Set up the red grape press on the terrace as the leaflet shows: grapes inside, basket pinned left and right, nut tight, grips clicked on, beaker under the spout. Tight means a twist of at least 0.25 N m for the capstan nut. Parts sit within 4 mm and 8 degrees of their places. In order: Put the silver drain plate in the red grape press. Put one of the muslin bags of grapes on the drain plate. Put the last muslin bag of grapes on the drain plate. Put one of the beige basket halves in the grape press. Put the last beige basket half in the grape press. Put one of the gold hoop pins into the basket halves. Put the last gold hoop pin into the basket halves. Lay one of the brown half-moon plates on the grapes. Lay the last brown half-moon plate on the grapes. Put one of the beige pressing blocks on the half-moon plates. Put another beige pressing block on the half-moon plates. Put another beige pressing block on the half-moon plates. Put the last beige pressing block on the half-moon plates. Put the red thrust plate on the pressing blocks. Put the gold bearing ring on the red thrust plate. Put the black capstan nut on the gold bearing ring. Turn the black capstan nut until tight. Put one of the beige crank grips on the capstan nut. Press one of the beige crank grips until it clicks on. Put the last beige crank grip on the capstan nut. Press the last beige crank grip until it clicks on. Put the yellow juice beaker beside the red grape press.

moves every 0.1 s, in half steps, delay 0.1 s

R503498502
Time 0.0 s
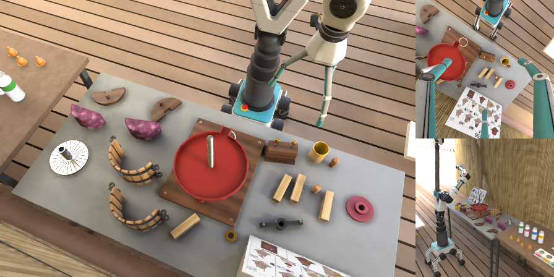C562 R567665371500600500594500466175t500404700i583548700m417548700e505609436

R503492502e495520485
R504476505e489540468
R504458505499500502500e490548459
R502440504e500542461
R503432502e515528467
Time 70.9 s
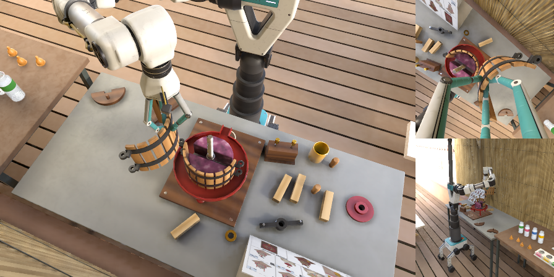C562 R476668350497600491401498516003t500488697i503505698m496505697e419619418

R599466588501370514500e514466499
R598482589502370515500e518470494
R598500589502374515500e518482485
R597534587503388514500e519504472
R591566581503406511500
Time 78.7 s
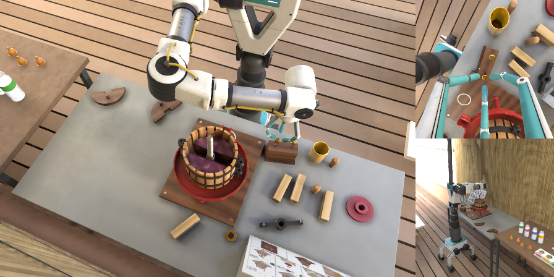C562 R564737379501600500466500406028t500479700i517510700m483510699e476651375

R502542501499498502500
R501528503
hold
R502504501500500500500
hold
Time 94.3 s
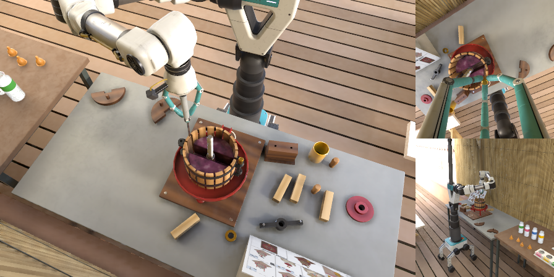C562 R483683366501600500484500599011t500489699i510506699m488507699e415627421

hold
hold
R503500502
hold
hold
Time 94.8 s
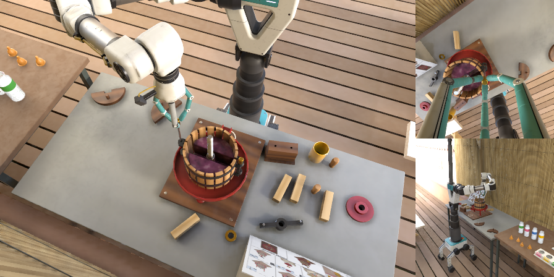C562 R477688365500600500487500599011t500489699i510506699m488507699e413630423

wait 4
R504496500
hold
hold
R504498500502500501500
R504500500503500502500
R503506502
R503512502
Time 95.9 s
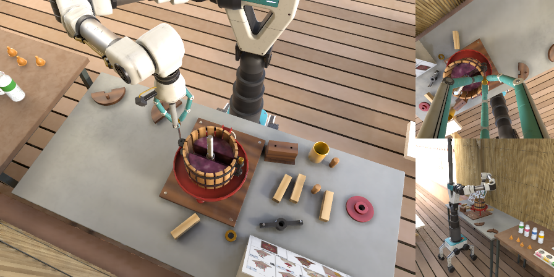C562 R478689365500600501487499599011t500489699i510506699m488507699e413630423

R503516502
R502516501
hold
R503504502
R503500502
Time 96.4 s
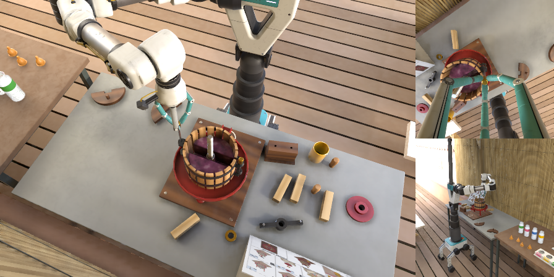C562 R478692365500600501487499599011t500489699i510506699m488507699e413632422

hold
Rt500505498m509494496
hold
hold
R503516502
R503536502
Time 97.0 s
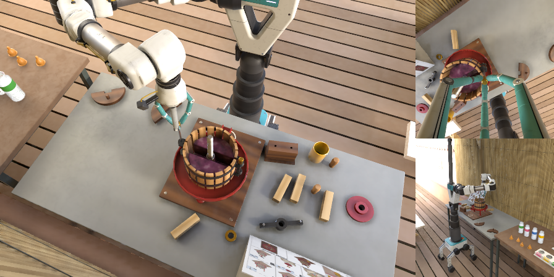C562 R478692365500600501487499599011t500489699i510506699m488507699e413632422

R503552502t500504500i494498498m506497498
R502558501
R502556501t500504499
R503552502
R503548502
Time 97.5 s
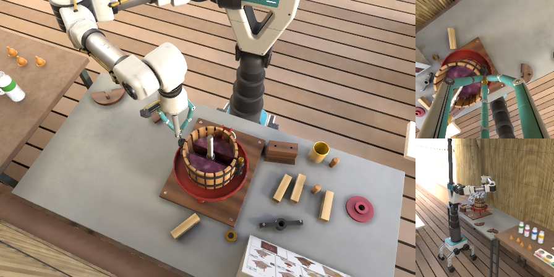C562 R478702365500600501487499599012t500488700i510506700m488507699e412637422

R503546502
R502544501
R502540501
R502528501
Re497504505
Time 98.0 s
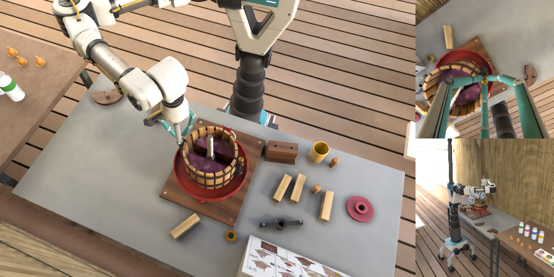C562 R478712365499600501487499599012t500489699i510506700m488507699e412641422

R503502502
hold
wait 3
Rt500502500i497499499m504498499
Rt500501500i500500501m500500501
Rt500499500i501500500m499500500
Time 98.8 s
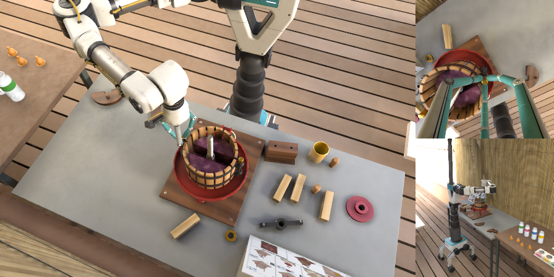C562 R478714365500600501487499599012t500488700i510506700m488507699e412642422

Rt500498500i501501500m499501500
Rt500497499i502501499m498501499
Rt500497500i502502500m497501500
Rt500497500i503502500m499501500
Ri502501500m501500500
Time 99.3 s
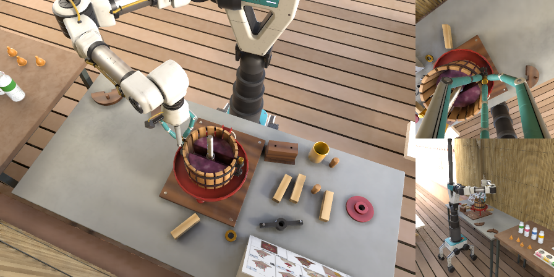C562 R478714365500600501487499599019t500485699i513508700m485508699e412642422

Rm501500500
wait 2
R502474501t500496500i503502500m497502500
R499454502
R479452511m497501500
R453470523
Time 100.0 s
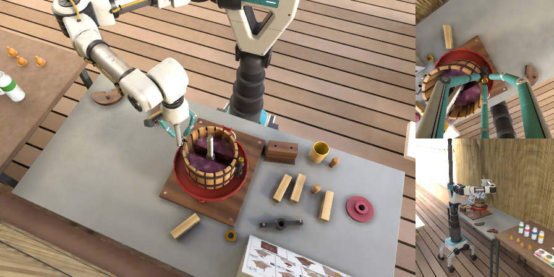C562 R478711365500600501487499599027t500480700i517510700m484510699e412640423

R420502543
R395530563
R383550581501498498500e449528647
R382556595500496500500e456528658
R389558603500496500500e466524669
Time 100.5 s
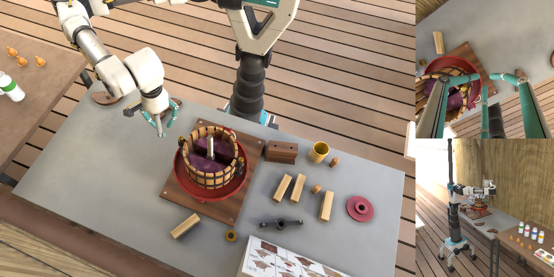C562 R461712374500600501487499599028t500479700i518510700m482510699e404643441

R395560609500496500500
R396556610500496500500
R397558613
R397558613499496502500
R397558613
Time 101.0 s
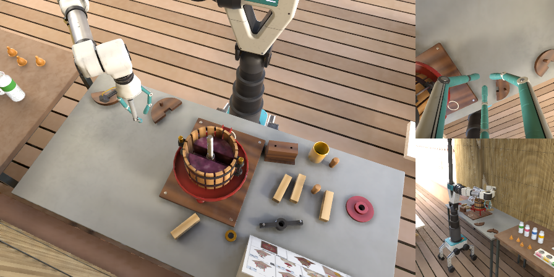C562 R437725397501600501484499599028t500479700i518510700m482510699e400647476

R397558613500496500500e538504647
R397558613500496500500e541502634
R398560611500496500500e544502625
R396558610499496502500
R396558610499496502500
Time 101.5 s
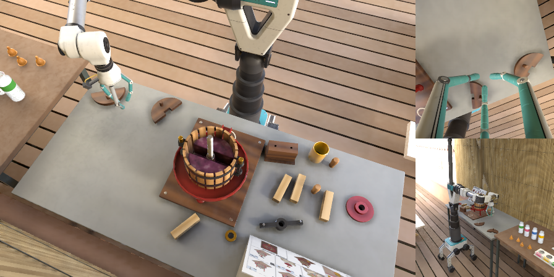C562 R415738420501600500481500598028t500479700i518510700m482510699e407648507

R397558613
R400556608e537494562
R411556598e531502549
R436556571499498502500e516504524
R463554543
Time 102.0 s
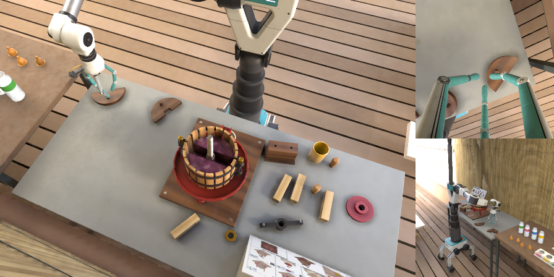C562 R393751443501600500479500598028t500479700i518510700m482510699e416647523

R484536518
R497518505
hold
hold
hold
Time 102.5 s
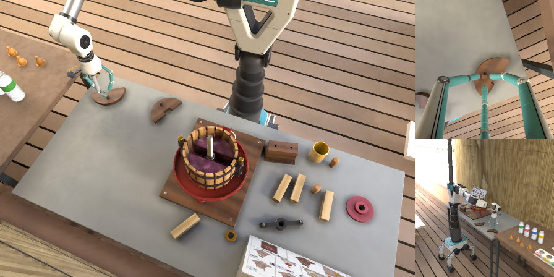C562 R388759448501600500478500598028t500479700i518510700m482510699e416647524

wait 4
R503496499
hold
hold
R503512499
R503526499
R502538501502500501500
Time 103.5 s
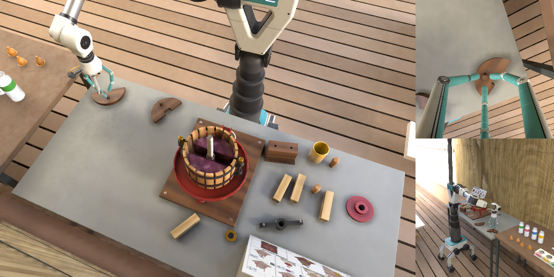C562 R388760448501600500479500598028t500479700i518510700m482510699e416647524

R502538501
R502526501
hold
hold
hold
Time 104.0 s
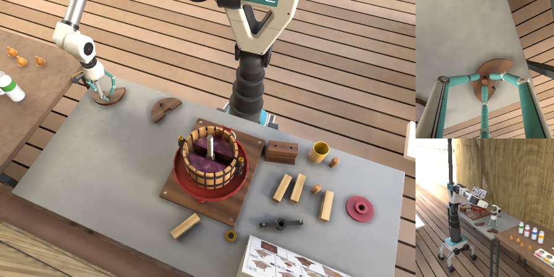C562 R388766448500600501479499598028t500479700i518510700m482510699e414647520

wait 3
Rt500505500i495497500m504498500
hold
Rt500505500i495497500m504498500
Rt500505500i495497500m504498500
Rt500505500i495497500m504498500
Rt500505500i495497500m504497500
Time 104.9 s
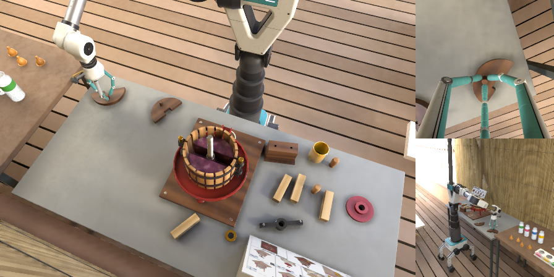C562 R388766448500600500479500598016t500486700i511507700m487508699e414647520

Rt500501500i499499500m500500499
Rt500506497i491495496m508495496
Rt500512495i484490492m516491493
Ri484491493
R504484500
R507460497
R519434481e510504515
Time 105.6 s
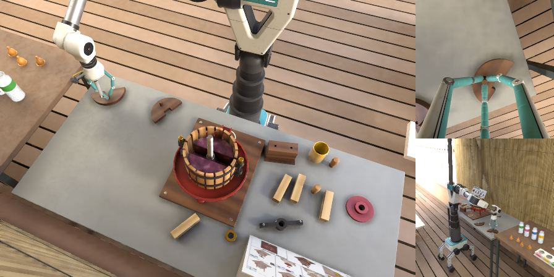C562 R388766448500600501479500598010t500490699i509505699m488506699e414647520

R540418454500502500500m516491494
R560412424500504500500
R576412401500506500500t500513496i482490492m518490493
R585414390500510500500t500514495i480489491m520489492
R590414386500514500500t500515494i479488490m521488491
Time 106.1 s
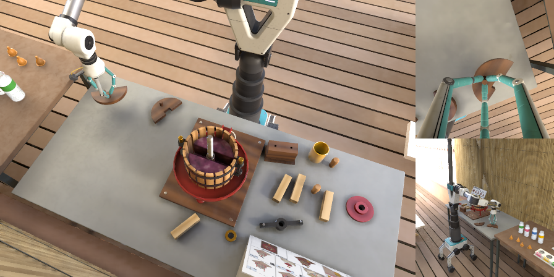C562 R396751437500600500480500598009t500490699i509505699m489506699e413647520

R590416386500516500500
R591416384501518498500
R590416386501518498500t500514495m522488491
R590414386500518500500
R591414387500518500500
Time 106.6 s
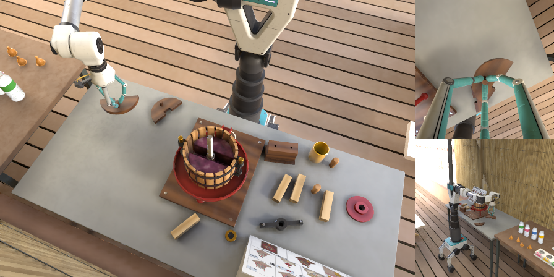C562 R414733413500600500492500600009t500491698i509505699m489507699e404648500

R591414387500518500500e475484363
R591416387500518500500
R590414386500518500500
R591416387500520500500
R591416387500520500500
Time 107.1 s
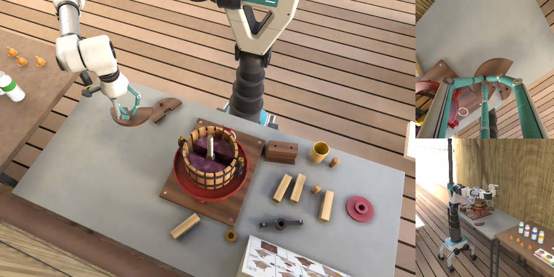C562 R433716388500600500505500600009t500491698i509505699m489507699e399645470

R594422384500520500500i478489490
R596430380500520500500
R598448377500520500500e548468354
R601464374497520501500e559470360
R604480374497520501500
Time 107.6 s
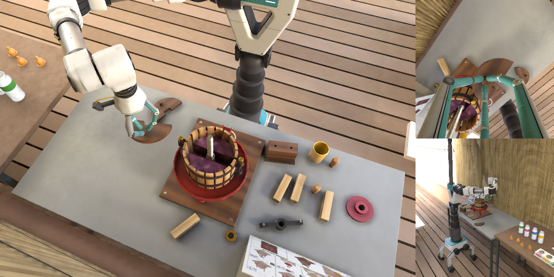C562 R452701363500600501520499598009t500491698i508505699m489507699e405638437

R609492377497520501500
R620500395498520499500
R634504424498518499500
R641502471497516501500
R639502521
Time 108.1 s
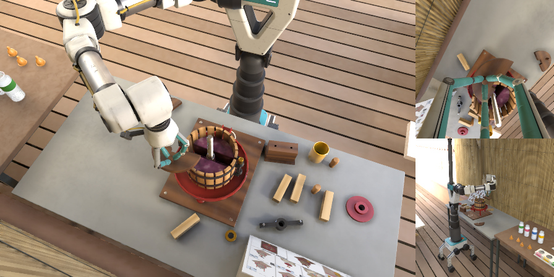C562 R475699339500600501534499594009t500491698i508505699m489507699e422635408

R612510547497506501500
R574526544e509510489
R538530530501502498500e503512495
R517522515e497510501
hold
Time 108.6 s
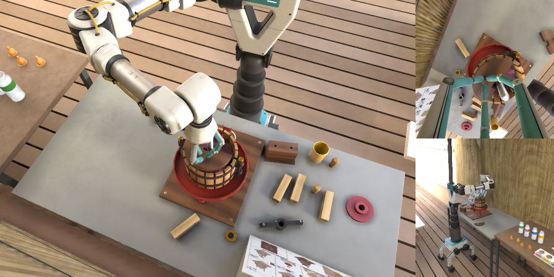C562 R496703343500600500539500592009t500491698i508506699m489507699e429635401

hold
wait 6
R503498502t500513495i477489489m522488490
hold
hold
R500500500507502497500
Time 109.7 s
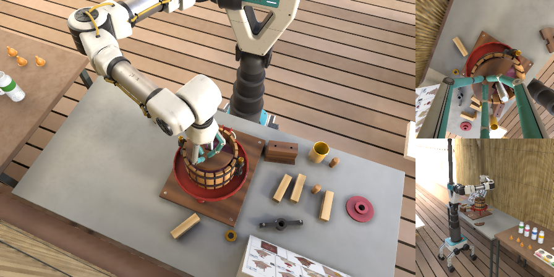C562 R497704344500600501539499592009t500491698i508506699m489507699e429636401

R499504497513504494500
R499516497513504494500
R501530498508502495500
R502542501
R501548503
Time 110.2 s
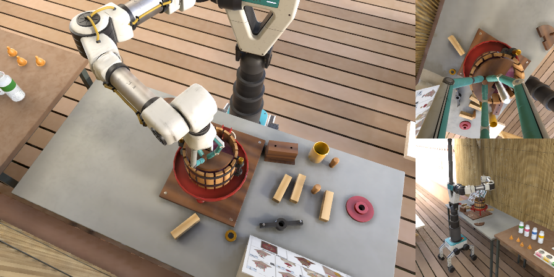C562 R497707344504600507540492591009t500491698i508506699m489507699e430638400

R502552501
R502550501
R503534502
hold
hold
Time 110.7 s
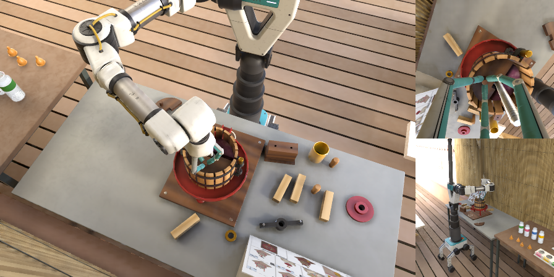C562 R497718344504600507540492591009t500491698i508506699m489507699e429644400

Rt500512496i477490490
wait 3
R502500501t500506498i488495495m512494495
Rt500501500i500500501m500500501
Rt500499500i501500500m499500500
Rt500498500i501501500m499501500
Rt500498500i501501499m499501499
hold
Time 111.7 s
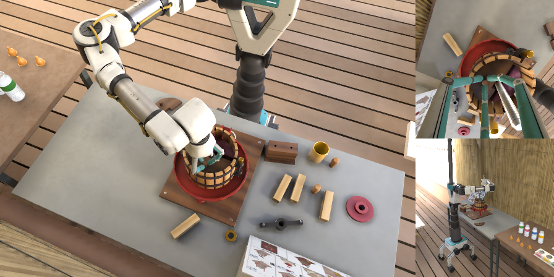C562 R497718344504600507540492591014t500488699i510507700m486508700e429644400

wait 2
R503488502t500499500i502501500m500499500
R503470502t500498500m501499500
R503444502i502500500
R502420501
R503398499t500499500
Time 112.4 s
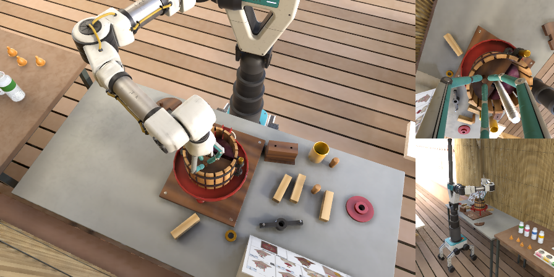C562 R497715344504600507540492591017t500486699i512508699m487508699e429642400

R503378499t500499500
R503380502t500499500
R505398503t500500501
R503430502
R503462502
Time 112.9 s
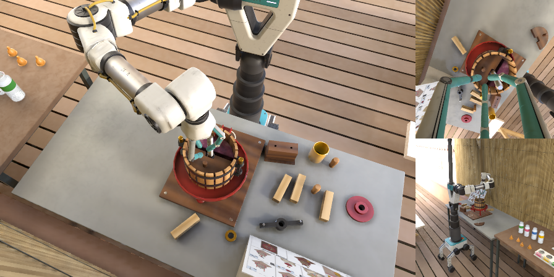C562 R497692344504600506540492591018t500485699i513508699m487508699e430632400

hold
R502494501
hold
hold
hold
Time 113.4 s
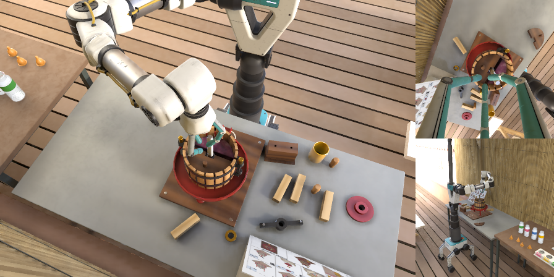C562 R497687344504600507540492591017t500485700i513508699m487508699e431630400

hold
B500503500
B499510500
B498521500
B497533501
B496544501
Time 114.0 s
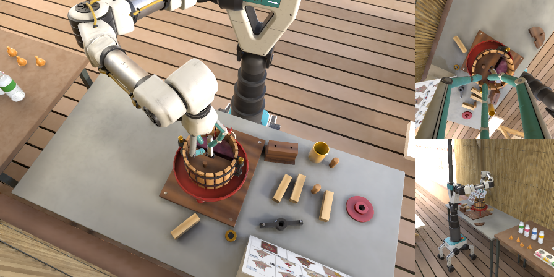C562 R499687344505600507540492591017t500485700i513508699m487508699e435630399

B495553501
B494559501
B494563501
R501498503 B494565501
B494566501
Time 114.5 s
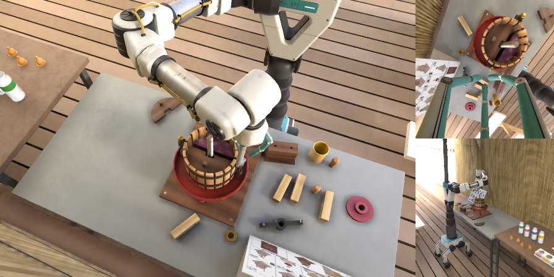C562 R529687336504600507540492591017t500485700i513508699m487508699e464629390

B493565501
B494563501
B495558501
B495550501
B495541501
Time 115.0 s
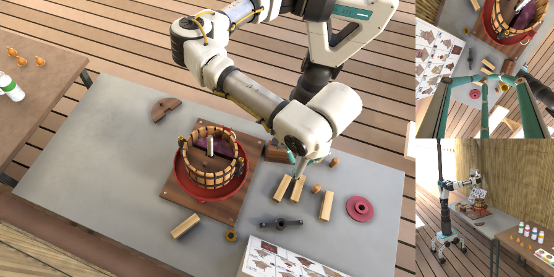C562 R563687328504600507540492592017t500485700i513508699m487508699e496630383

B497531501
B498520501
B499509500
hold
hold
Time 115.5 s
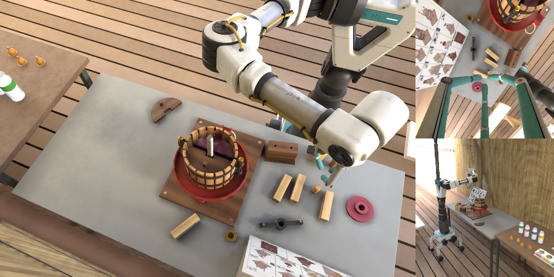C562 R578687324504600507539492592017t500485700i513508699m487508699e510630380

hold
hold
hold
R506476501t500498500i502501500m498501500 B500500500
R500456507t500495500i505502500m495502500
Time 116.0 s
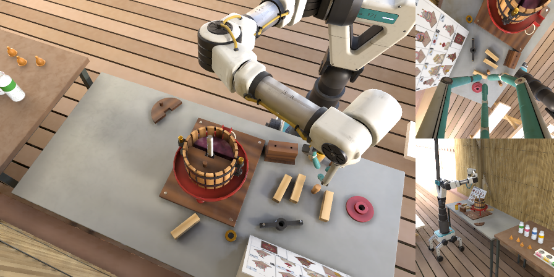C562 R576687324504600507539492592017t500485700i513508699m487508699e510630380

R478458524t500495500
R454478545
R425506569i501501500
R402526588500498500500
R390538602
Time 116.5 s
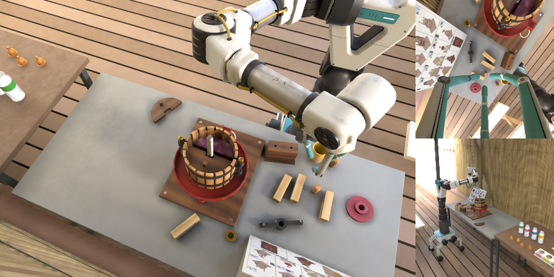C562 R570682330504600506539492592028t500480700i518510699m482510699e504628386

R385542606499496502500
R387542607
R388544605499496502500e427530648
R388542605499496502500
R388542605499496502500
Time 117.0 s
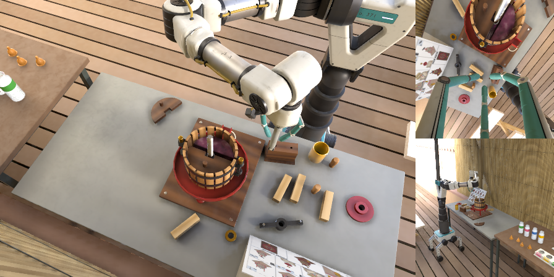C562 R545691352504600505538494592028t500480700i518510699m482510699e485636414

R387542607499496502500
R387544607499496502500
R387544607499496502500
R388544605498496503500
R389548603
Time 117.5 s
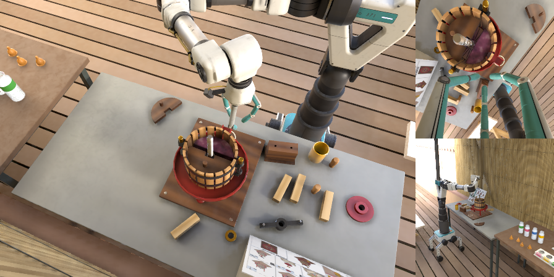C562 R520701374503600503535496594028t500480700i518510699m482510699e478643449

R390554602498496503500
R391564600
R395570598499496502500
R397576597e544510620
R398580595498496503500e545512607
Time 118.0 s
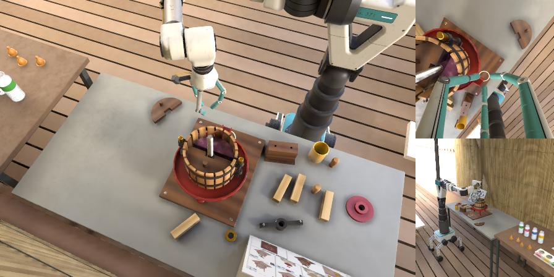C562 R496714395502600502532497595028t500480700i518510699m482510699e483647481

R398584595
R399582593498496503500
R398584595
R399584593498496503500
R399584593e528502543
